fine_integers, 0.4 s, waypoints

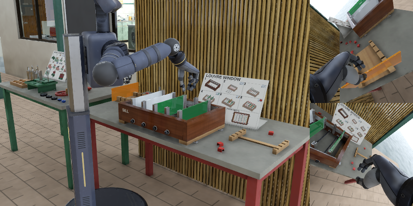R 340 -420 331, 0 0 -100, 96 30 0, 20, tips 16 29 124, 24 64 126, 6 65 125, -10 40 66, -21 39 59. L 313 656 138, 0 0 -100, -48 88 0, 17, tips 15 -31 125, 23 -62 125, 6 -63 126, -10 -40 66, -21 -39 60. Base. Camera -256 -1725 683, 31 91 -28, 95 -32 -1
34004,-41954,33143,-18637,-25266,19,2008,1553,2932,12393,2384,6394,12575,620,6487,12542,-974,3980,6598,-2109,3871,5915,31268,65584,13796,-7703,30453,44,1653,1479,-3077,12452,2347,-6202,12499,580,-6257,12552,-983,-4003,6586,-2090,-3869,5970,0,0,0

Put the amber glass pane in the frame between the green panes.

34017,-41951,33139,-18633,-25264,20,2027,1559,2889,12422,2381,6465,12497,618,6492,12540,-977,3986,6614,-2085,3883,5874,31332,65837,10275,-7710,30468,-87,1683,1489,-3073,12454,2345,-6206,12498,578,-6261,12550,-993,-4007,6548,-2063,-3860,5973,-2,0,-3
